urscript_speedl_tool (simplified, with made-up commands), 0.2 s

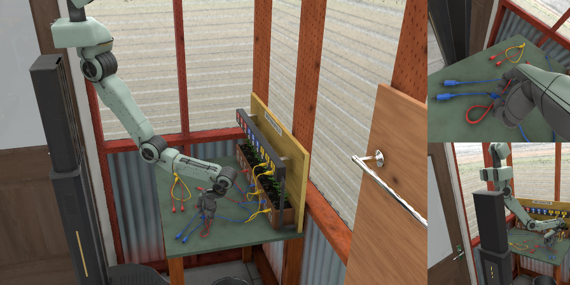R -59 1074 1392, -9 97 -21, -46 15 88, 0, tips 22 42 129, 29 66 131, 8 53 81, -13 50 72. Base. Camera 1121, -1 45 89, 100 2 0

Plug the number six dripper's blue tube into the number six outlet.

speedl(in_tool([-0.086, 0.054, -0.136, 0.45, 0.48, 0.94]), a=5)
rq_move(255)
set_thumb([0.002, 0.011, -0.005])
set_index([0.004, -0.008, -0.006])
set_middle([0.000, 0.000, 0.000])
set_ring([0.000, 0.000, 0.000])
set_base([0.000, 0.000, 0.00])
